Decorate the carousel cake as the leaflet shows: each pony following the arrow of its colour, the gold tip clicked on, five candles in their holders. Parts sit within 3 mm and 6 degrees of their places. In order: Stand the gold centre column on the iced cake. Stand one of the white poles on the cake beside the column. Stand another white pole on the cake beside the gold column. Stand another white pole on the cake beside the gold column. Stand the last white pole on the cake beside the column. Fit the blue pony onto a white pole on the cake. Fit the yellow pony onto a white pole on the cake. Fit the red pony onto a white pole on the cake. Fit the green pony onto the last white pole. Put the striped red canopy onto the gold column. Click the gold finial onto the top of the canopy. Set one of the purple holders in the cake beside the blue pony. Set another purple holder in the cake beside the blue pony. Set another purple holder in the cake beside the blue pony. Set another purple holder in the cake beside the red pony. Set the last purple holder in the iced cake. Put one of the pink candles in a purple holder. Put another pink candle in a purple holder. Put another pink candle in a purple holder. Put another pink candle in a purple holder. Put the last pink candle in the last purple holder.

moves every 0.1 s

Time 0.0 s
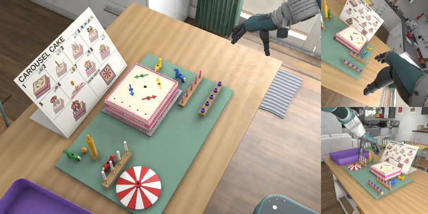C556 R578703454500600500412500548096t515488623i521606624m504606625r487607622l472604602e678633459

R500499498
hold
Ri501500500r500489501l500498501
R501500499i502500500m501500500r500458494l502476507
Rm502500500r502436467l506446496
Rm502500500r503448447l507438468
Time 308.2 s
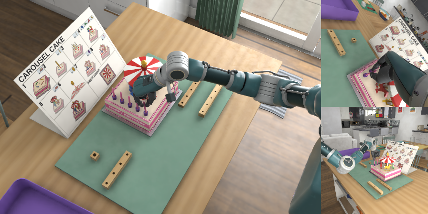C556 R488745425496600502400496500000t515538624i516555625m507544568r490541561l479540555e593720421

hold
R501501499
R500502498
R501503498
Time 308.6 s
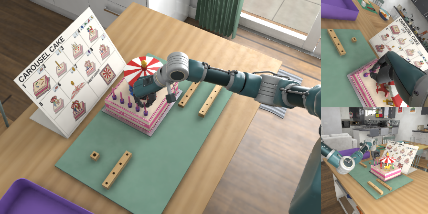C556 R488746425496600502400496500000t515538624i516555625m507544568r490541561l479540555e594720421

R501503499
R501502499
R501502499
R501502498
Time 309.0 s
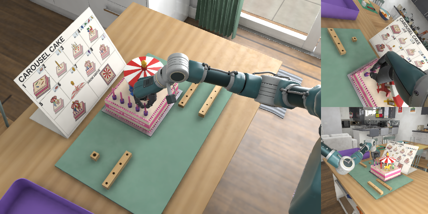C556 R488747425496600502400496500000t515538624i516555625m507544568r490541561l479540555e594721421

R500502499
R500502499
hold
hold
hold
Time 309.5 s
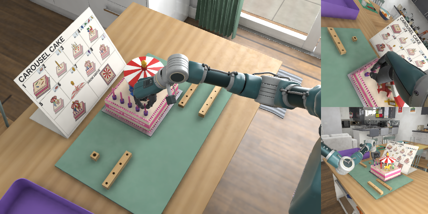C556 R488748425496600502400496500000t515538624i516555625m507544568r490541561l479540555e594721420

Rt500504499i500497499
Rt500501500i500499500
Rt500499500i500501500
Rt500499500i500501500
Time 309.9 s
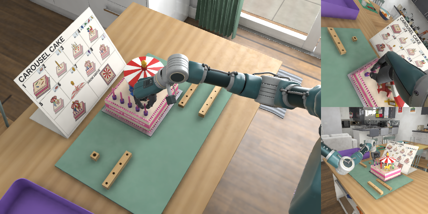C556 R488748425496600502400496500000t515537624i516556626m507544568r490541561l479540555e594721420

Rt500498500i500502500
Rt500497500i500503500
Rt500494500i499506500m500500501r500500501l500500501
Rt500489500i499511500m500500502r500500502l500500502
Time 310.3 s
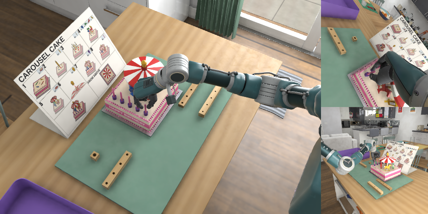C556 R488748425496600502400496500005t514532624i516560626m507544568r491541561l479540555e594721420

Ri499510500m500499504l500499502
Rr500500502l500499503
Rm500499503r500500502l500500502
Ri500501500m499500502l500500502
Rr499500502
Rm500501501
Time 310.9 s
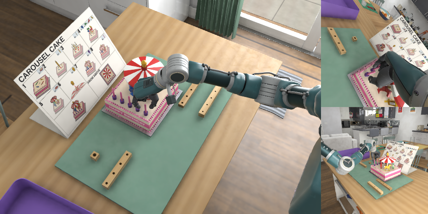C556 R488748425496600502400496500016t514524624i515569626m506543573r490541565l479539559e594721420

R501497498m500501501
R501489498
R503478497
R508467494
